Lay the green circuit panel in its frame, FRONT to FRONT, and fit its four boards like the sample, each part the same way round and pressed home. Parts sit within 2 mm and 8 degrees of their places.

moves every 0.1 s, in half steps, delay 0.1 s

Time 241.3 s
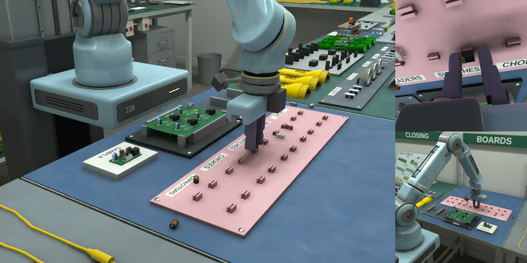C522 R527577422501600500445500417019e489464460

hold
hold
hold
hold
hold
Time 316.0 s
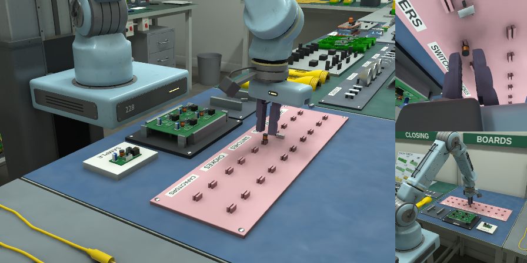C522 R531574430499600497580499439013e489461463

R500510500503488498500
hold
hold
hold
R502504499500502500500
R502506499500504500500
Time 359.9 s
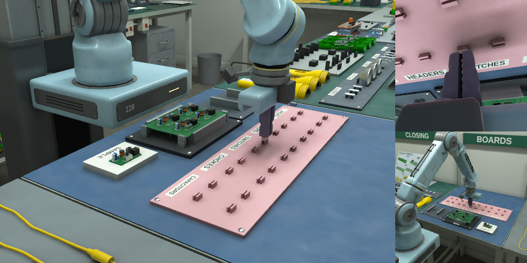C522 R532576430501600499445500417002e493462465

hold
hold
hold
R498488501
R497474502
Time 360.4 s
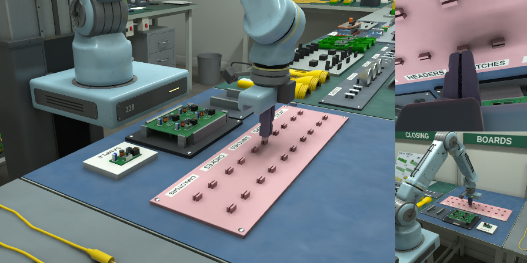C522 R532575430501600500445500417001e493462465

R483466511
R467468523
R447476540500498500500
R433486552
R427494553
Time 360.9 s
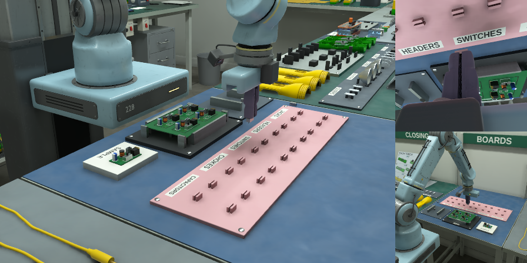C522 R523568436501600499445500416001e486454470

R431498551503498501500
R439500546
R450504537500498500500
R468514525
R482520513
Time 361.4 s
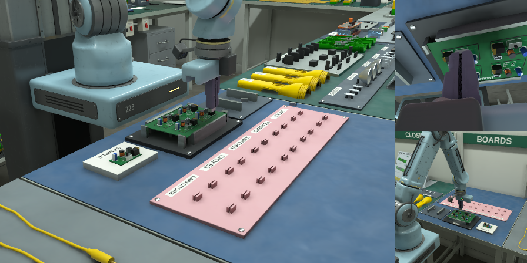C522 R507568448501600500447500415001e478447476

hold
R498504501
R500500500
hold
hold
hold
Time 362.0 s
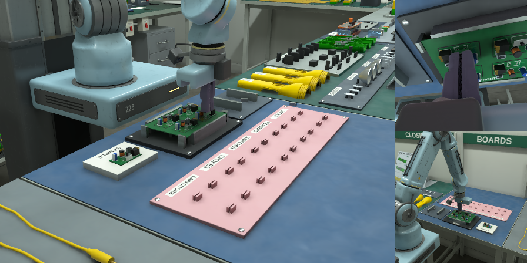C522 R506571449501600500447500416001e478447475

R500502500
R500504500
R500504500
R500504500
R500506500
R500508500
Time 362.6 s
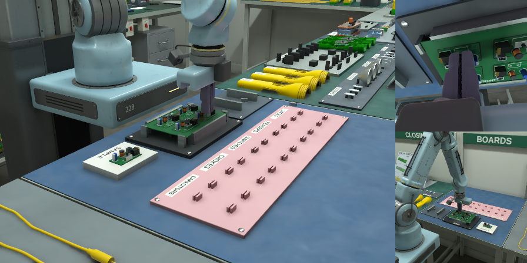C522 R506572449501600500447500416001e479448474

R500508500
hold
R500506500
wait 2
R500504500
R501500502500500500510
R501500502500500500507
R500500500
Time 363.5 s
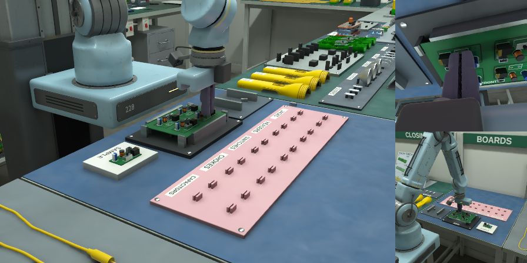C522 R506572449501600500446500416002e479448474

hold
hold
hold
R500498500
R501492502
R502476503
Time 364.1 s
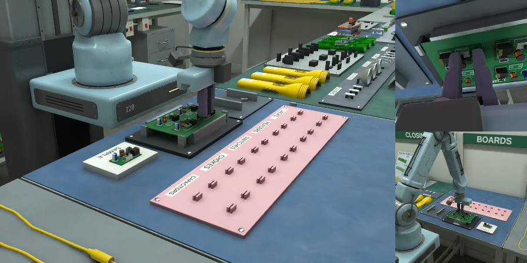C522 R506572449501600500446500416013e479448474

R506462506500502500508
R522462517500518500500
R544474532500536500500
R568494547500554500500
R583510556500570500500
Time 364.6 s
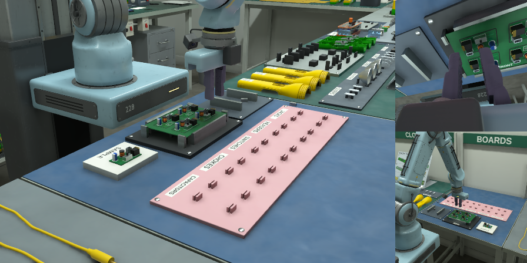C522 R512564454501600499432500427021e478444482

R593518562501578502500
R591518561500578500500
R592520563500580500500
R592522563500580500500
R593522562500578500500
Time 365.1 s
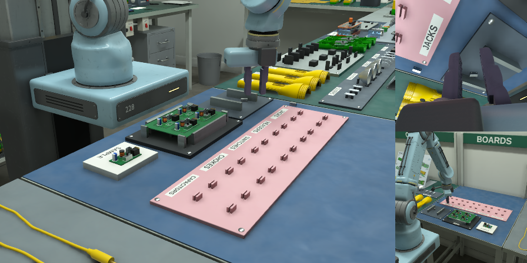C522 R537569472501600500400501490021e497450497

R586520557500572500500
R578522552502566499500
R562522541501554497500
R541524528500538500500
R526524519500524500500
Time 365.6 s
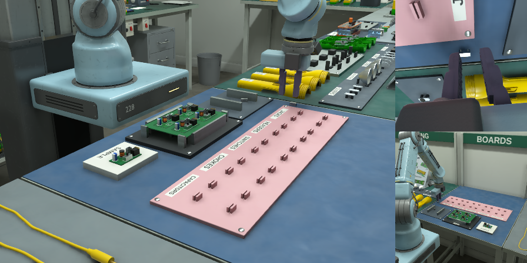C522 R557575486501600500412501548021e512460514

R513516509
hold
R499500498500500500500
R499500498
R500502500
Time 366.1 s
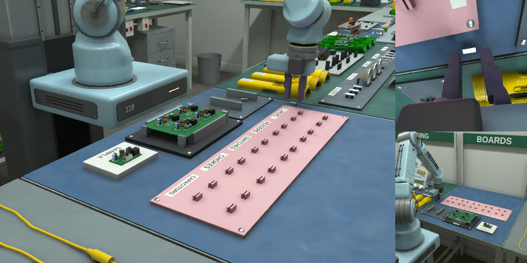C522 R559577488501600500416501555021e516464517

R500508500500502500500
R499514498500504500500
R497516499500504500500
R497514499
R498508501
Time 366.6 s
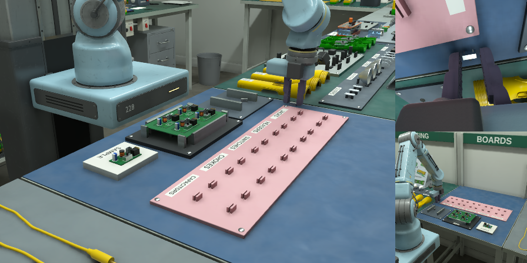C522 R559580487501600500417501557021e517465517

hold
hold
R500500500500500500479
hold
hold
hold
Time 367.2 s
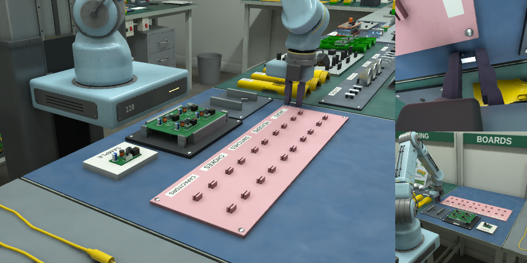C522 R559581488501600500417501557016e518466516

hold
hold
hold
hold
R500486500
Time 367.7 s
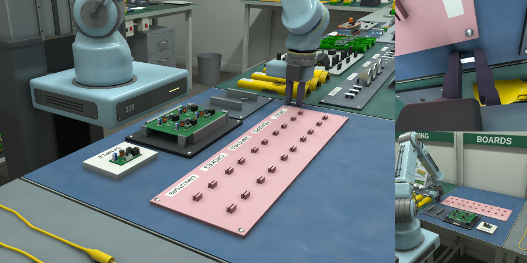C522 R559581487501600500417501557014e518466516

R501474497500496500500
R495468482500480500500
R490472461500462500500
R485480443500442500500
R483490432500428500500
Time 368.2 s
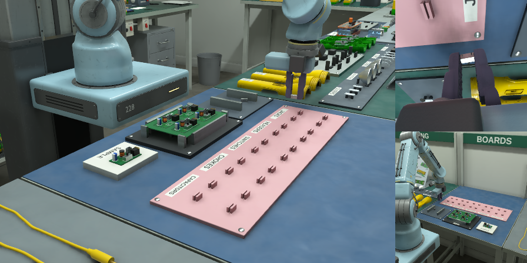C522 R558574482501600500408501539014e514462513

R483496425500424500500
R481498422500422500500
R481500425500420500500
R481502425500420500500
R482502426500424500500
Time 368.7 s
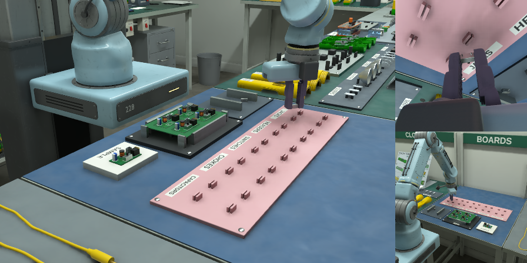C522 R553574461501600500406501467014e509461493

R484504430500426500500
R484508437498432501500
R486514448497446499500
R491522468499464498500
R495526482500480500500
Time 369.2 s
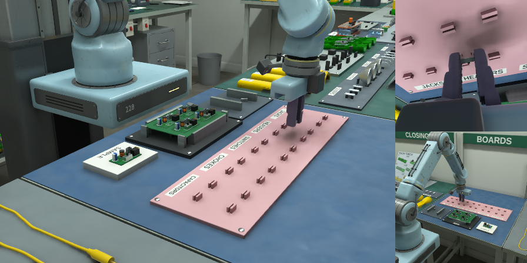C522 R549576445501600499441500419014e503464476

R498520494500492500500
R499506498500498500510
R500500500500500500506
hold
R500500500
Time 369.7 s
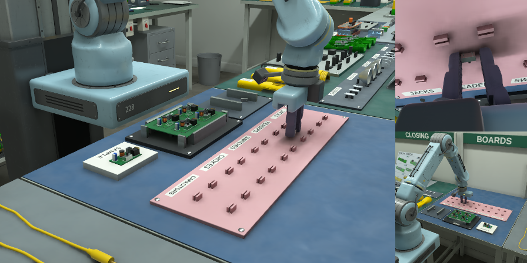C522 R549579443501600499446500416021e503467472

hold
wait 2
R501496502494500490500
R502494503487500480500
R501494502481500470500
R500498500476500463500
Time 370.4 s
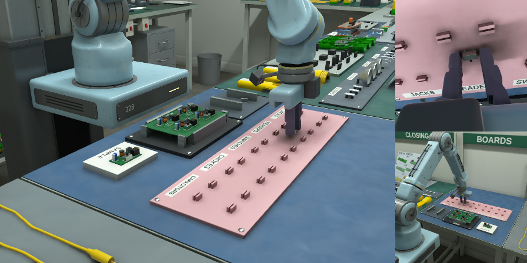C522 R549578443511599493446500416021e502464473

R500496500474500459500
R501496502474500459500
R503496501478500465500
R502496499482500471500
R502496499488500481500
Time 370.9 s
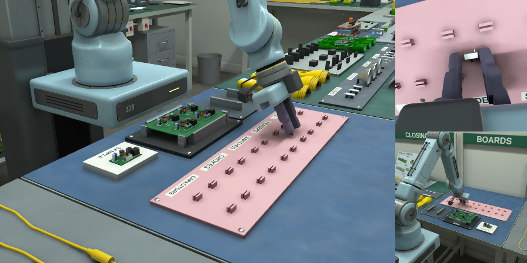C522 R549578444544586473446501416021e498460475

R500500500
hold
hold
R499504498498500501500
R499506498
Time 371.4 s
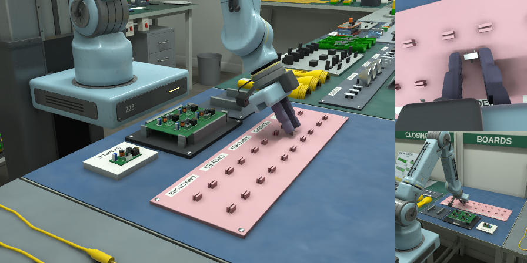C522 R549577443548582470446501416021e498460475

R497506499
hold
R500500500
R502500499501498502479
hold
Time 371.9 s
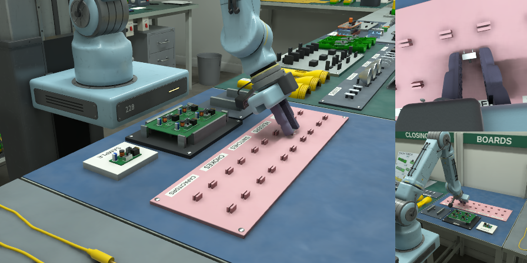C522 R549578443548582470446500416021e499461475

R500500500500500500500
hold
hold
hold
hold
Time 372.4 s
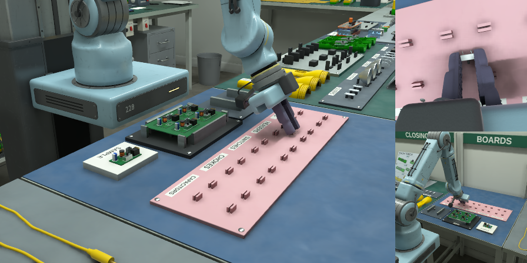C522 R549578443548583470446500416014e499461475

hold
R500486500
R499474498501500502500
R493470497509500514500
R490472492517500527500
R485482488522500535500
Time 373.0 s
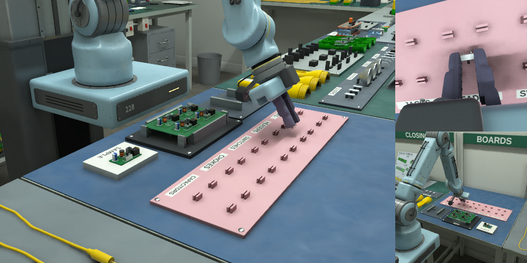C522 R548574443544585472446500416014e496457476

R484492486525500539500
R484496486527500539500
R484498489528500541500
R481498488527500542500
R481500488527500542500
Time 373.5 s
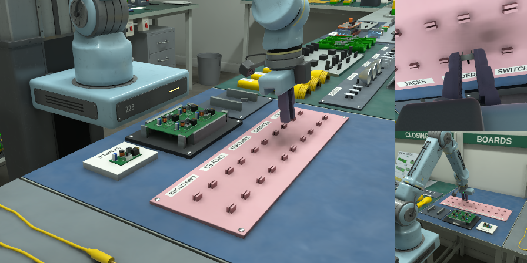C522 R544571439511599493446500416014e494459472

R483500487528500544500
R483502487531500545500
R482502490529500543500
R481502488528502544500
R483504487528502544500
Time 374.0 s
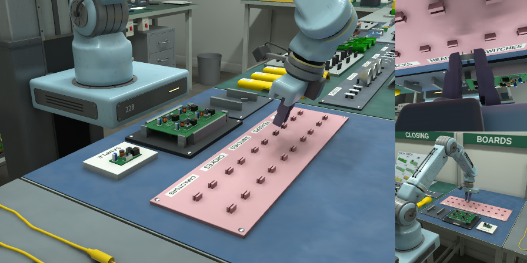C522 R539571436472594518447500415014e503472465

R483504487529500543500
R481504488527500539500
R481504488526500541500
R485508491524500537500
R490516495517500527500
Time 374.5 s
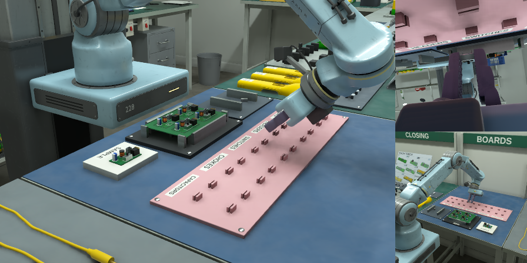C522 R535572432439570538447500415014e513494458

R493522497511500517500
R494516499505500508500
hold
hold
hold
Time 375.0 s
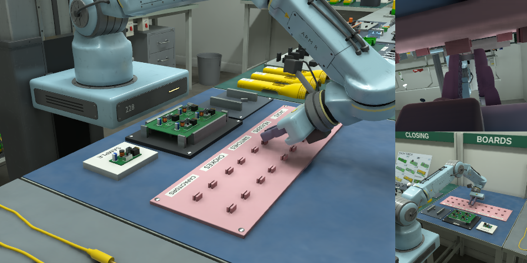C522 R533576431430557544447500415014e516506456

hold
R501502502501500502500
R503506501
R502506499
hold
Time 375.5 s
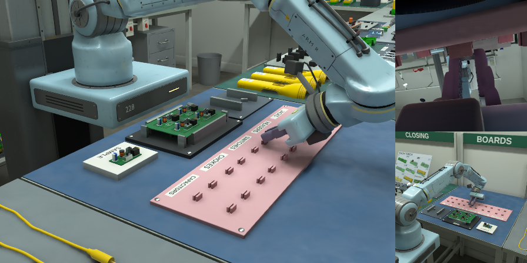C522 R533576431430556544447500415014e516507456

R498504501
R500506500
R500504500
hold
hold
R501500502500502500510
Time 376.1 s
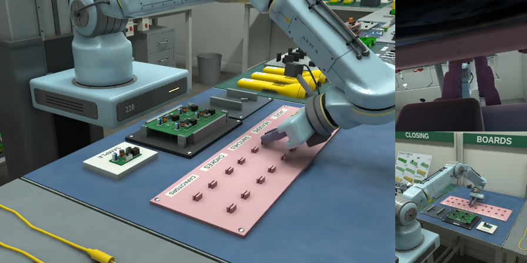C522 R533577431430556544447500415014e516508455

R499500503500502500506
hold
R500500500
hold
hold
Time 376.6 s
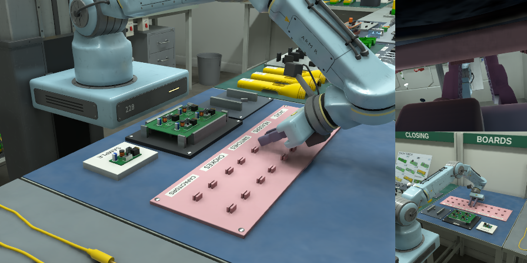C522 R533577432430556545446500416025e516507455

hold
hold
hold
R500498500494500490500
R500494500487498480500
R498492501482500471500
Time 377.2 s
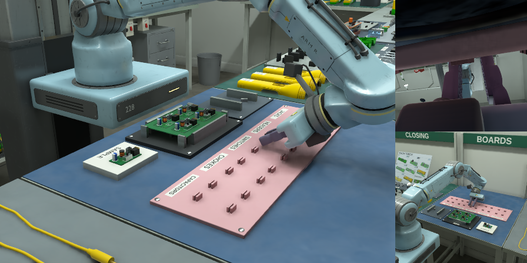C522 R533577431432559544446500416021e516505456

R501496502480500468500
R500496500476500463500e458414505
R503496501473500461500
R502496499471502457500
R500496500471500457500
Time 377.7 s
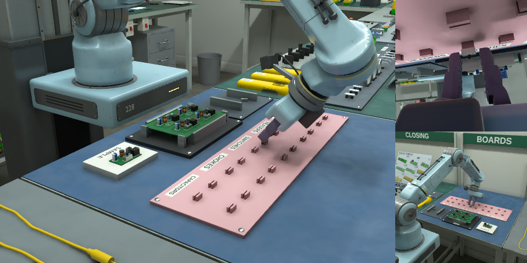C522 R533576432454584530446500416021e507484458

R500496500472500456500
R502498499473500458500
R501496497474500462500
R498498494479500471500
R495498492485498476500
